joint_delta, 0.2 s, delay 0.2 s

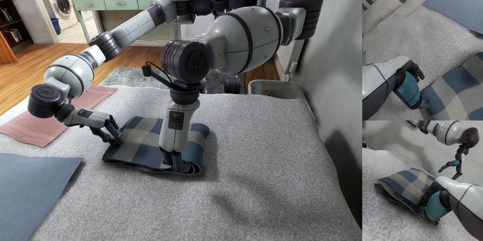R joints 111 42 -61 55 123 -85 -86, 908 -308 31, -1 30 -95, -3 95 30, 0, tips 23 52 149, 30 68 152, 6 74 153. L joints 137 11 -93 55 85 -79 42, 981 -38 124, -39 2 -92, -92 4 39, 60, tips 22 -18 153, 30 -98 155, 5 -98 155. Torso joints 126. Camera 1357 73 544, -75 -20 -63, -22 97 -5

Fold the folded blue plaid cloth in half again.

R500500500500499500500503t499495502i500501502m500497500 L500500500500500500500501t500500500i500500500m500500500
